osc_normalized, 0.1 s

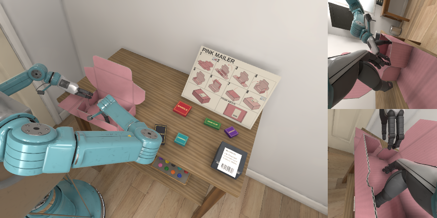R 441 -74 15, 2 1 -100, 64 77 3, 96, tips 15 -11 123, 21 104 125, 4 107 125. L 458 62 78, 55 -20 -81, 5 98 -21, 56, tips 15 -13 124, 21 -84 126, 4 -85 125. Base. Camera -13 -574 841, 60 24 -76, 46 -88 8

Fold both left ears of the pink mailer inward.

[0.000, 0.000, 0.000, 0.000, 0.000, 0.000, -0.79, 0.000, -0.007, -0.002, 0.000, 0.000, 0.000, 0.000, 0.000, 0.000, 0.002, 0.001, -0.044, 0.072, -0.057, 0.044, -0.10, 0.000, 0.000, 0.000, 0.000, 0.000, 0.000, 0.000, 0.000, 0.000, 0.000, 0.000, 0.000]
